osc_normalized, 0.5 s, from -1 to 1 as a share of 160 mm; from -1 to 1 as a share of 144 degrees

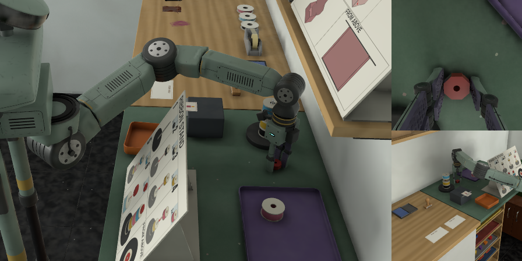R 821 -18 18, 0 0 -100, -85 -52 0, 36. Base. Camera 339 -1027 910, 19 79 -59, 98 -19 5

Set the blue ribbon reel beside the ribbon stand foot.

[0.000, 0.000, 0.134, 0.000, 0.000, 0.002, 0.28, 0.000, 0.000, 0.000]
